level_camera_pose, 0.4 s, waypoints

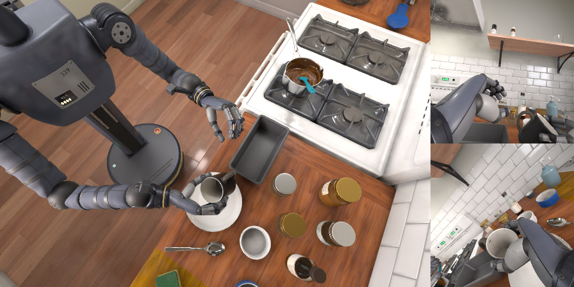R -8 620 111, 81 17 56, 57 0 -82, 69, tips 15 6 124, 21 89 125, 4 90 125, -13 88 122, -27 83 111. L 25 540 243, 24 35 -91, -73 68 7, 23, tips 15 -28 124, 21 -66 125, 4 -66 125, -13 -66 121, -28 -68 109. Camera 754, -1 93 38, 100 2 0
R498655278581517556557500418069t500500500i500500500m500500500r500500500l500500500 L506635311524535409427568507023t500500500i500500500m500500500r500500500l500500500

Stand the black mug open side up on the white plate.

R497658275575545548554500416054t503546490i499476498m500486499r500494500l499504499 L506635311524535410427568507023i500500501m500501500
